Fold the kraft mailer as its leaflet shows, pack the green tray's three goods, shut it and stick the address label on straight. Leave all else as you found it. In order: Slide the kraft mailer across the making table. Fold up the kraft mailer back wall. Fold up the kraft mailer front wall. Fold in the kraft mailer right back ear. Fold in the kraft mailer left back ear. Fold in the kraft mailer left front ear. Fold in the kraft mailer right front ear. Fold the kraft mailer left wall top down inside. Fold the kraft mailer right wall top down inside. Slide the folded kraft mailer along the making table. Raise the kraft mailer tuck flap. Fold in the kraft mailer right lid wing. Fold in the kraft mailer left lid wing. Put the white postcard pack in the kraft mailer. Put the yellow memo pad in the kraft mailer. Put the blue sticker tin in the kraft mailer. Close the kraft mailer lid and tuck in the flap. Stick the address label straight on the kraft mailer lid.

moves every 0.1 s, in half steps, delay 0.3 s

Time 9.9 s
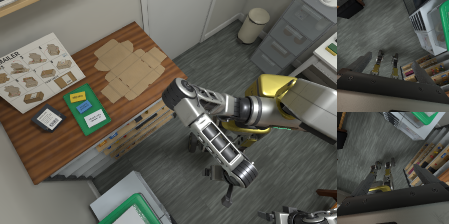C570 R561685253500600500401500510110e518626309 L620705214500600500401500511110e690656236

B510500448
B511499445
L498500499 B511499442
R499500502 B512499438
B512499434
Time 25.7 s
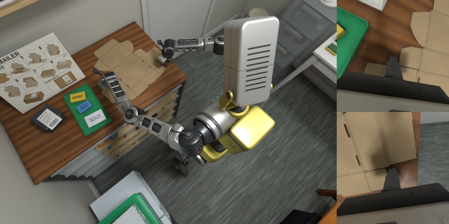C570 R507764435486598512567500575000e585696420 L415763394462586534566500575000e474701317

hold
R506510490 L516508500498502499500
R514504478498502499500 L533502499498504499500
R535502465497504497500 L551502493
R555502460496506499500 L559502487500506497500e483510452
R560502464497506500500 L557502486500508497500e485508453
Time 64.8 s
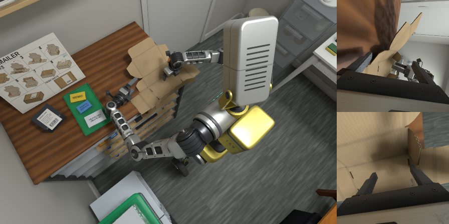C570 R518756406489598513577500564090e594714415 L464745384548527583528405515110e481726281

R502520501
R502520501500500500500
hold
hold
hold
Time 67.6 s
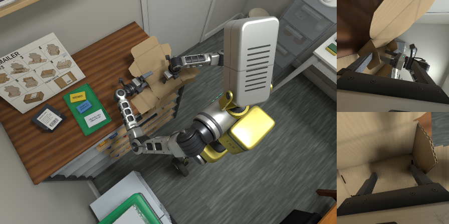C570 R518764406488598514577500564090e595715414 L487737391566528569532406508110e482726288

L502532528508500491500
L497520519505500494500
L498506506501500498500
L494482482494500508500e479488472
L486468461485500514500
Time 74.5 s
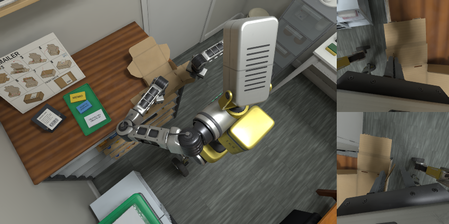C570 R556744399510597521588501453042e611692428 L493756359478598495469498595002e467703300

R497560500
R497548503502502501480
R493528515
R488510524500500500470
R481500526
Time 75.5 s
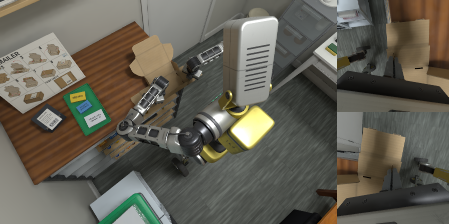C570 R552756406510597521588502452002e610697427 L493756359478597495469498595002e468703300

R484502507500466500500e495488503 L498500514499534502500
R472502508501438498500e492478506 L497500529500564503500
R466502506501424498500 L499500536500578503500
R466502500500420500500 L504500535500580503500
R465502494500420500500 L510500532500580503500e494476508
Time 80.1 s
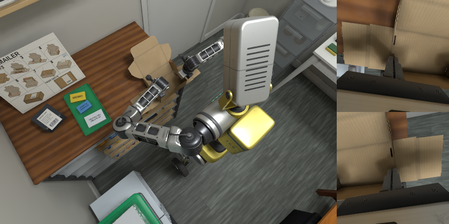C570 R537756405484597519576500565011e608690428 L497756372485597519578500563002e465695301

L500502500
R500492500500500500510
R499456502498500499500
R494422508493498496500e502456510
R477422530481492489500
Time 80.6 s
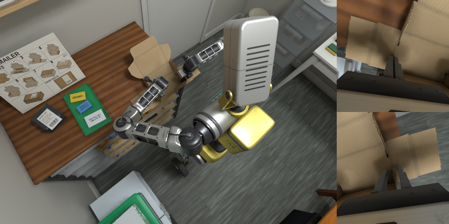C570 R537756405486597519582500558030e608691428 L496756371484597518573500569002e465695302

R460442553469488481500
R452472562463488479500
R452498562466488481500
R456510557472488484500
R461512548475492486500
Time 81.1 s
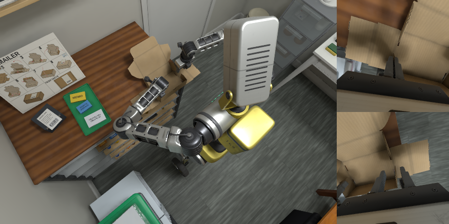C570 R533741411493600506579502562040e606682429 L496756371484597518573500569002e465695301

R473510535482494490500
R487506518
hold
hold
hold
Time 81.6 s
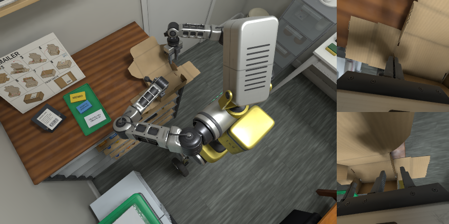C570 R522741425508597478573509568040e588684424 L496756371484597517573500569002e465695302

hold
R505528491508500506500
R509556484514500512500
R511560483515500513500
R508548488512500510460e526514506
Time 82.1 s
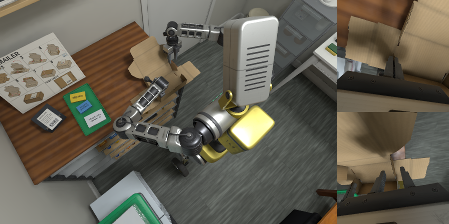C570 R522742425507598480573509568040e588684424 L496756371484597518573500569002e465695301

R504528493
hold
R500500500502500501500
L500502500502500501528
hold
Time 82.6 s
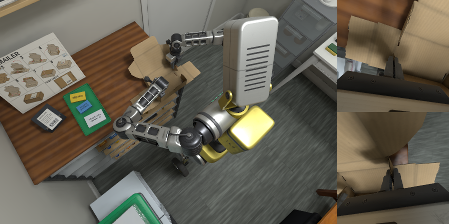C570 R524754422499599490572508569002e595689426 L496756371484597518573500569002e465695301

hold
hold
R501500498502500501500
R504500495512500510500
R508502491524500521500 L500492500
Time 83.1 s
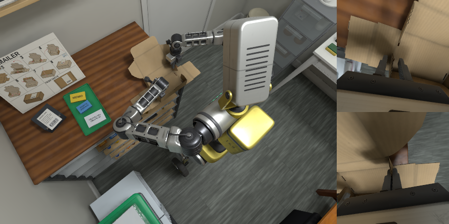C570 R524754422499600490572508569002e596689426 L496756371483597518573500569030e465696301

R510502488530500526500 L497454497
R510502488532498527500 L487418491500500497500
R509504489533498526500 L462424473506502487500
R509506489532500524500 L437454454513506472500e476464380
R508508488532500524500 L422486441519510459500e489476346
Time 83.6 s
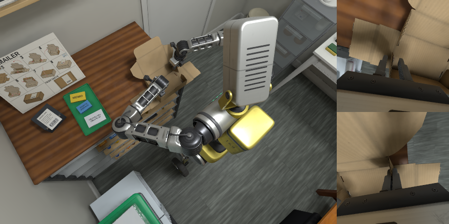C570 R525754420483598509571506570002e603688428 L495749371484597518573499569030e464694301

R508508488530500526500 L416506439523510451470
R508510491530500526500 L414524440524510450500
R506508492529498525500 L418536446527510450500
R504506495518500516500 L430556459527510450500
L445572472526512454500
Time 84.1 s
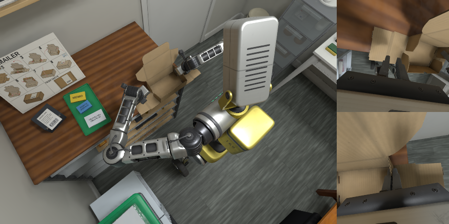C570 R528756417461585536570502571002e612692428 L476742357517593533571465561003e461686271

L465570486522510461500
L480558493517506470500
L490532499509504484500
L497512500
hold
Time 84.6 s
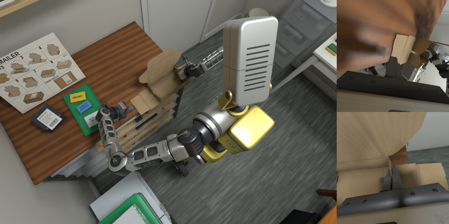C570 R529757416454576545570501571002e614697427 L461758349556568548552426543000e465695263

hold
hold
hold
L500498500
hold
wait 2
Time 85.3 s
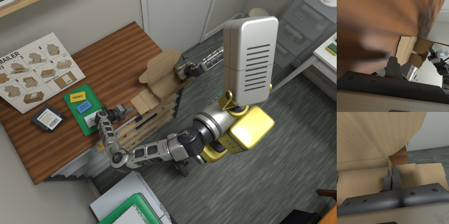C570 R529757416454576545570501571002e614697427 L461761348559564549549423541000e466699266

R499502502498500506500
R500502503495500509500
R503502503492498509500e521494503 L500500500
R503500503492500509500 L502500501
R502500501495500506500 L514502512
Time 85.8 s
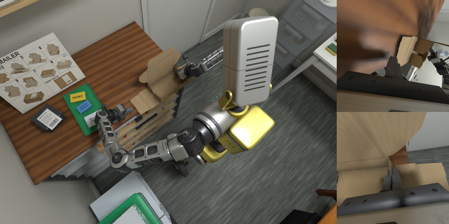C570 R528757416452575544570503571002e615697427 L460761348559564549549423541000e466699266

L526504522
L533506526500502500500
L532502527
R498502499503500497500 L523480528502496504500
R498502499506500492500 L515454526505490510500e494472482
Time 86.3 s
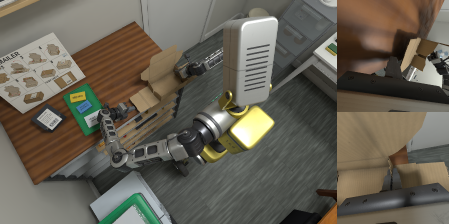C570 R529757417448575541569510571002e619696427 L464762352559564549549423541000e466699267

R497502497508500491500 L509438526507488511500
R497502497508500491500 L512438529507486511516
L515442534508484512500
L519448540511484512540
L525460548511482515539
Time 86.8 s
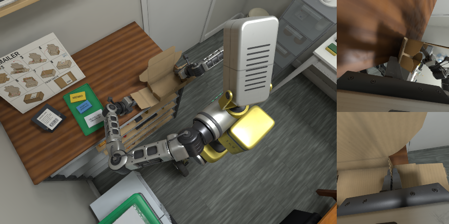C570 R528757416452575544570503571002e616696427 L469752359552566554552425542000e465696265

L530472554511480515513
L538484551510484513500
L543496545507488511500
L547508540501488514500
L547516537497488521500
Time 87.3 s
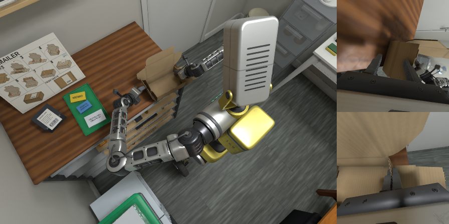C570 R528757416453576545570501571002e614696427 L476741371533566568554428544059e464691263

L545518533494488529500
L539520531494488535503
L529526527494488537503e505532562
L518534518492488538503
L508536509489490541500
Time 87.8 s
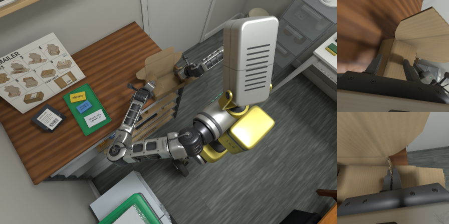C570 R529757416453576546570501571002e614696427 L489743381512571569563441550059e463694272

L505542504488494539493
L498544499486496535500
L492544494481496531477
L488536490478498529500
L489530488475500526490
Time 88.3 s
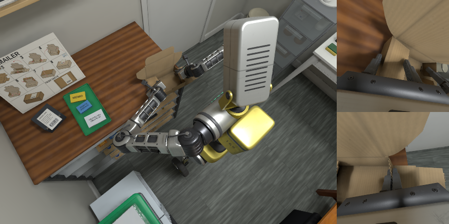C570 R529757417453575546571500571002e614696427 L492752384476574563576474560056e466704289

L488522490480500520490
L495514493491500508490
L498510496496500502490
L496510499494498500490
hold
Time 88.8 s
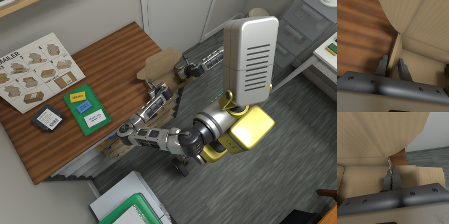C570 R529757417454575547571500570002e614696427 L489756382460576552578499562026e468705296

hold
L496512499490496502496
hold
hold
hold
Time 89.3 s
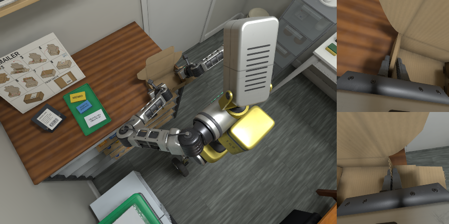C570 R529757417454576547571500570002e614696427 L489756382462575554579496561020e467705295

hold
L493510496492496503490
L491508495
L490510497490494502491
L491510498489494504492
L491510498489494504492
L491510498490494505493
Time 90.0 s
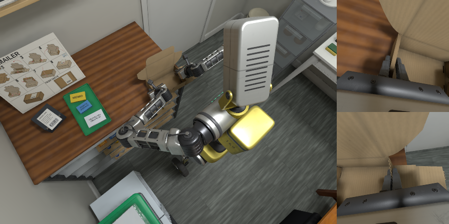C570 R529757417454576547571500570002e614696427 L489756382463575555580496560016e467705294

L493510499490492505494e503498521
L493510499490492502494
L493510499490492502494
L493512499492492501495
L494512500494492500495
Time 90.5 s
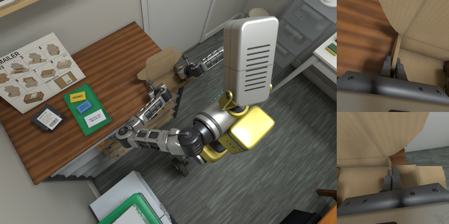C570 R529757417454576547571500570002e614696427 L489755381462575555580497560011e467704294

L494512500494492500495
hold
L492512501493490499508
L492522501
L494532500494494500508
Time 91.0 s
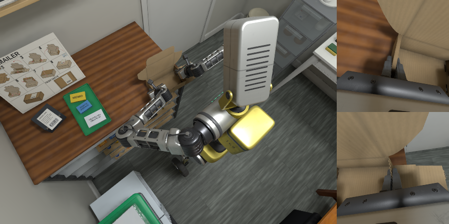C570 R529757418454575547571500570002e614696427 L489755381462575554581498559009e467704294

L496540499494494500508
L496548499494494500508
L498546499
L498544499
L497544497
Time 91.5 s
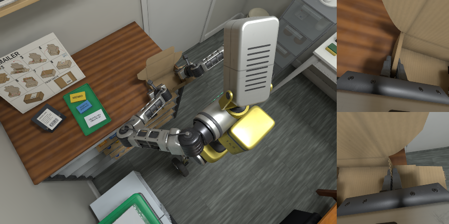C570 R529757417454575547571500570002e614697427 L488759381462576553579498561012e468706295

L496542499499494504510
hold
hold
hold
hold
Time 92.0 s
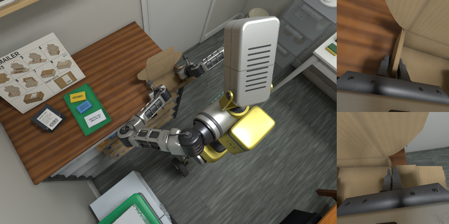C570 R529757417454575547571500570002e614697427 L489761381463578551579498561022e468706295

L496538502502496507497
L496538502502496507496
hold
L494538500503494505497
hold
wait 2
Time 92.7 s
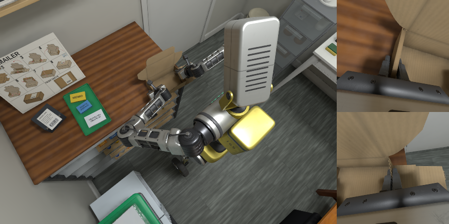C570 R529757417454575547571500570002e614697427 L489761381463578550580498561015e468706295

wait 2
L491522508502498507503
R494502492496496499528 L486506517502504507500e499496507
L481490526505506507500e496488507
R501494496 L481480523505506507500e495486503
R520468483 L488480511
R539444473 L496492502502500501482
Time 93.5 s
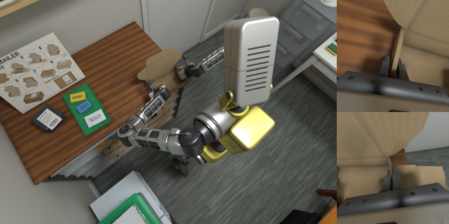C570 R529757416453575546571501571017e614697427 L489760382465578551581499559018e467705296

R555442481497500500500
R567452502492498501500
R572474530477494502500e620444495
R572494548461492503500 L500502497
R565504556455492506500 L504502493500496500500
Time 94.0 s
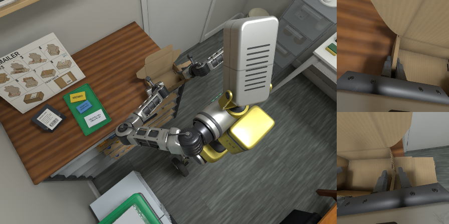C570 R536748412453576544570502571030e620693428 L486757385465577554583499556009e467702296

R560504556457492508470 L506502487500492500500
R555508552459492507500 L508502488500490500500
R551512548462492507500 L508502488500490500500
R546520545462492507500 L506502490500492500500
R541540538458492506500 L505502494
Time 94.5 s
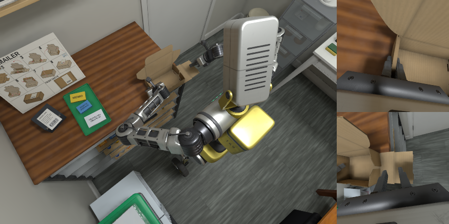C570 R555745424448584515564528571024e653680421 L487757384462576552581500559009e467703296

R533566529452490507500 L503502497500498500500
R518582516451490508500
R502588504453490509500
R496574499461492506500
R496554499472494505500
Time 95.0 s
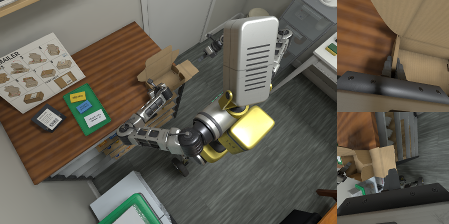C570 R567754435443579478557557559000e657680418 L488757381459576550577500563009e468705297

R498528499485496503500
R500510500
hold
hold
R490500512
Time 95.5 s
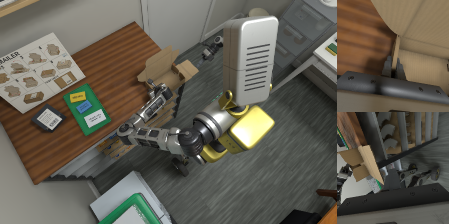C570 R567771435441564451549577541000e643694423 L488757381459576550577500564009e468705297

R477500520
R469500505
R467502483
R467500474
R467496474
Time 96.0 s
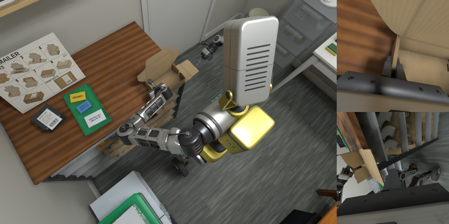C570 R564771438441564451549577541000e640695424 L488757381459576550577500564009e468705297

R474470481502500501500
R485444490504502501500 L499504502
R487432497506506502500 L502506501
R483434499506508502500
R476436498509512502500 L502508501
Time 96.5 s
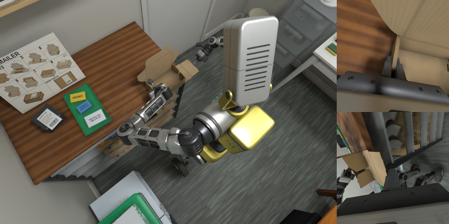C570 R556768432441564451549577541000e639694424 L488757381459576550577500564009e468705297

R470436498512514505515
R464440493512514508500
R457448489515516507540e507474501
R446460486518520507540e499476504
R440472481516520509514e488482508
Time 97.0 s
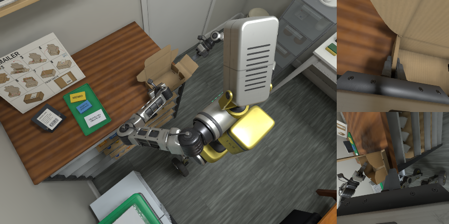C570 R551751431436566462552574543009e646686423 L488757381459576550577499564009e468705297

R441486473513516506500e473484514
R446496467512512505500
R456506468513510500500
R465512470514508496500
R469514471516508493500
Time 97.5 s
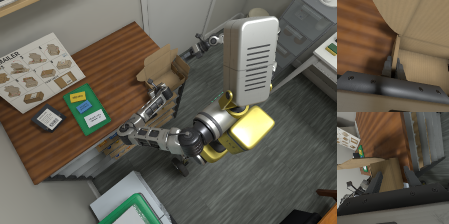C570 R537741426427566483554571545059e644680425 L488757382459576549577500564009e468705297

R469518471522510490500 L500508500
R465520473530512486503e448548506
R468524478534512485503e439550503
R477532483536510486500e436540501
R488538492537508484500
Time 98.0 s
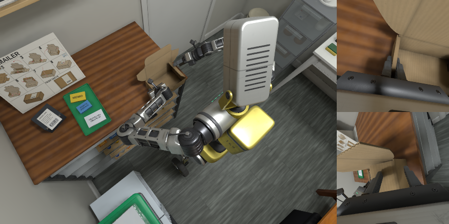C570 R527743418429570500560561551059e633680429 L488757382459576550578500563009e468705297

R496538499537508481494
R503540505532506478500
R508542509528502477482
R515534516526502472500
R517528511523500470478e451498495
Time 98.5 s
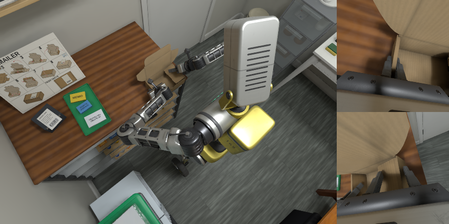C570 R522750414440574531572533561056e617690429 L488757381459576550577500564009e468705297

R514514512518500476500
R508510506508500488500
hold
R508512506501502496493
hold
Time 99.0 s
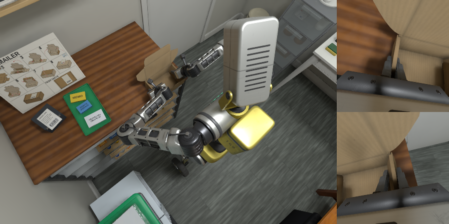C570 R524756416456576549576503564022e605691428 L488757381458576549577500564009e468705297

hold
R508512506501502493490
R510510506
R510510506502500491490
R508510506502500491491
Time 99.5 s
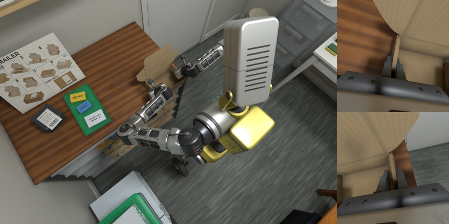C570 R525756417456575549576503564020e606692428 L488757381458576549577500564009e468705297

R508510506502500491491
R508510506502502491491
hold
R506512505501500493493
R506512505501500493493
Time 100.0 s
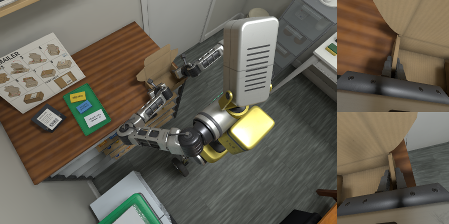C570 R525756417456576548576503565016e607691428 L488757381459576549577500564009e468705297

R503512503500500494495
R502512501
R502514501500500497497
R502522501
R502534501
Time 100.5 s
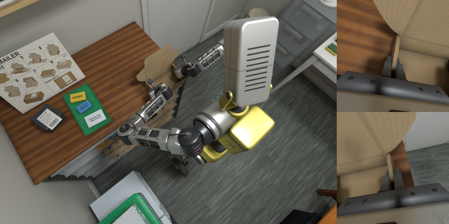C570 R526756418458576550577501564008e606691428 L488757381458576549577500564009e468705297

R502544501
R502556501497500497508
R503564500
R502552501496500499508
R502546501
